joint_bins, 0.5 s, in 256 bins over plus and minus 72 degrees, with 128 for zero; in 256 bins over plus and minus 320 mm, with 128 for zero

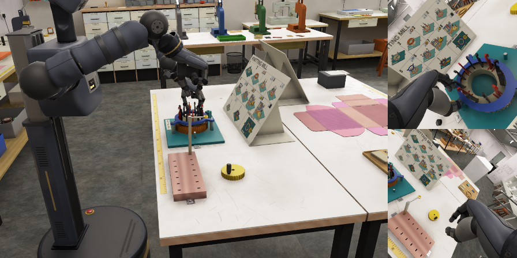R joints 130 68 -107 90 106 -73 -3, 546 -376 318, 0 0 -100, 91 42 0, 4, tips 15 33 125, 16 61 125, 6 43 74, -10 40 66, -21 39 59. L joints 98 45 -108 121 51 -67 81, 513 132 80, 0 0 -100, -99 11 0, 30, tips 21 -26 124, 23 -72 125, 7 -71 125, -10 -41 66, -22 -39 60. Torso joints 634. Base. Camera 598 -1322 629, -5 91 -41, 100 4 -3

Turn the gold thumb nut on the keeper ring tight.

128 128 128 128 128 128 127 11 128 128 128 128 128 128 128 128 128 128 128 128 128 128 128 128 134 128 126 129 132 121 103 126 128 128 128 128 128 128 128 128 128 128 128 128 128 128 128 128 128 128
